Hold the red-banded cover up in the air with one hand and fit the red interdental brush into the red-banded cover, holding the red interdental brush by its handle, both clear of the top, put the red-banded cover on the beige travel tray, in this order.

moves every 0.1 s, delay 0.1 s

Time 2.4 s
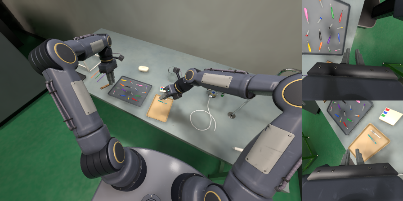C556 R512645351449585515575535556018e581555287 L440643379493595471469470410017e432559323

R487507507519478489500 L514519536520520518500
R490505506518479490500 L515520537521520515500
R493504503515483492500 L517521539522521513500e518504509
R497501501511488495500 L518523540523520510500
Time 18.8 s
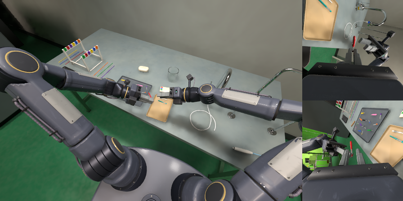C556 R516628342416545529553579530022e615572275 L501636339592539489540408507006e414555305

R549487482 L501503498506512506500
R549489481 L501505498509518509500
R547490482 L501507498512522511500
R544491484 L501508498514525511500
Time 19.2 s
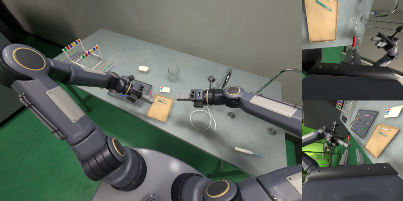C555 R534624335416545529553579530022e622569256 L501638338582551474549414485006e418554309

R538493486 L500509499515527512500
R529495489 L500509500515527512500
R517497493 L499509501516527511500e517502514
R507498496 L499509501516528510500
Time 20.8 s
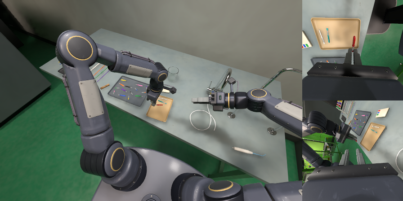C555 R548622331416545529553579530022e624568245 L503656347490599501444495417006e448553323

L504508507513530504500e511499500
L504508507513530504500e510499500
L504509507513530504500e509499501
L505509507513530504500e508500501
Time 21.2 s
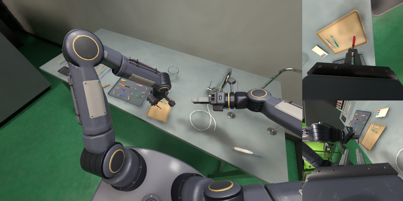C555 R548622331416545529553579530022e624568245 L504659350489597522416503445006e452552323

L506509507513531504500
L506509507512531503500
L505509505511528503500
L505510504510526503500
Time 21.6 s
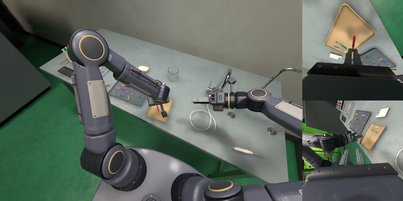C555 R548622331416545529553579530022e624568245 L507663353498591542401503489006e455553324

L505511504508521503500
L503512503505512502500
L501511501503506501500
hold
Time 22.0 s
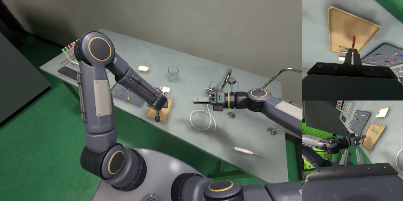C556 R548622331416545529553579530022e624568245 L509669354506587550401500512006e458556327

hold
hold
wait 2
R498500500 L499500500
hold
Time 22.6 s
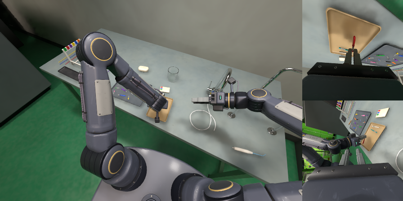C555 R548622331416545529553579530022e624568245 L509669354506587550401500512006e458556327

L499500500
hold
hold
L499504502
L499510504
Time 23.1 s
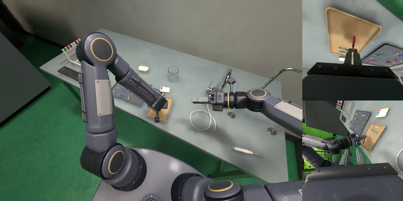C555 R547622331416545529553579530022e624568246 L509669355506587550401500512006e458557328

L499514504
L500515504
L500512503500501499500
L500508501
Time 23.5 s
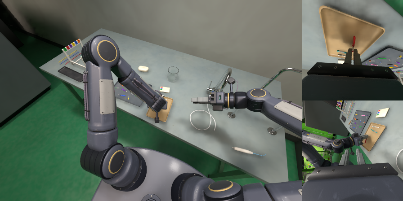C555 R547622331416545529553579530022e624568246 L509675357506587550401500512006e459562332

R499499499 L499505499
L499502500
hold
L500500499
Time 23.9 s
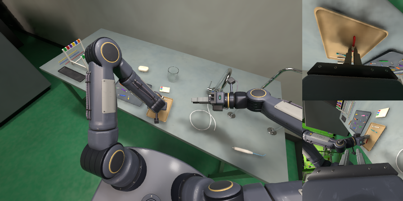C555 R547622331416545529553579530022e624568246 L509677357507587549401500512006e459563333

hold
hold
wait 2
L499499499500499500516
L499498499
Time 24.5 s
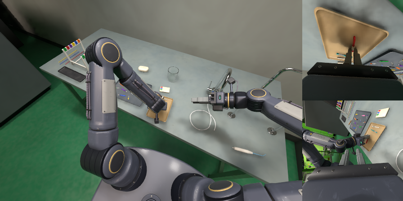C555 R547622331416545529553579530022e624568246 L509678357506587549401500512006e460563333

L499490499
L499480497501500500524
L498470492
L496464488500500500515
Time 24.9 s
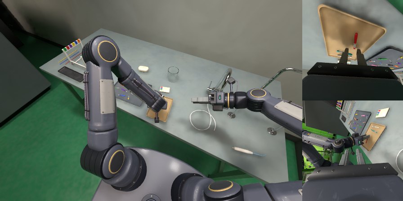C556 R547622331416545529553579530022e624568245 L509672356506586550401500512030e457557328

L495462484
L494464482500500500516
L494471483
L496480486
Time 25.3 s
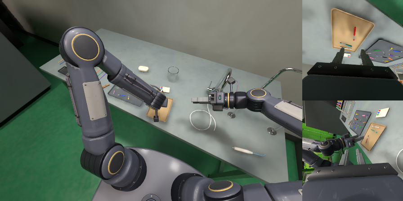C555 R547622331416545529553579530022e624568246 L507656349506586550401500512060e451546315

L498490493
L499497497
hold
hold
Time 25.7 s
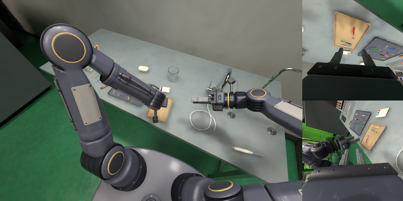C555 R547622331416545529553579530022e624568246 L506652347506586550401500512060e450544312

hold
L499499500
hold
hold
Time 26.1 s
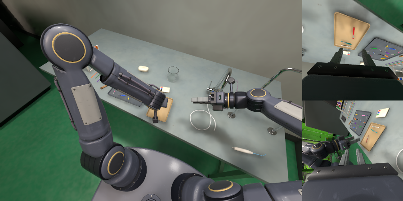C555 R547622331416545529553579530022e624568246 L506652347506586550401500512060e450544312

hold
hold
hold
hold
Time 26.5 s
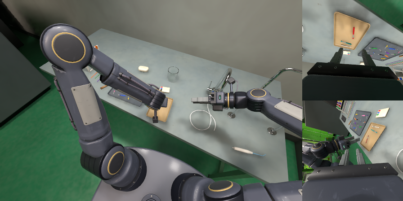C555 R547622331416545529553579530022e624568246 L506652347506586550401500512060e450544312

done
